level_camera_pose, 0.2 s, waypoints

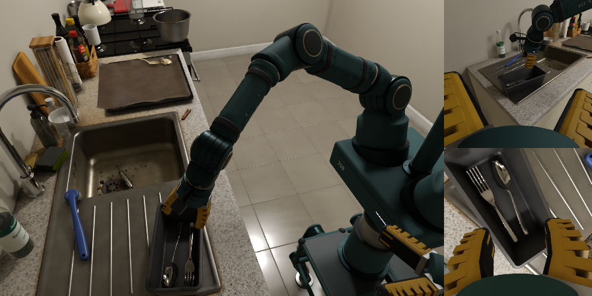R -98 608 429, -36 93 -12, -90 -31 29, 55. L 234 455 234, -90 7 43, 43 21 88, 87. Camera 772, -1 68 74, 100 2 0
R475652357464593488410469529055 L559614309410507543543521588087

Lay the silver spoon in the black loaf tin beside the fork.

R480646359465593489409469529060 L559614309410507542543521588087
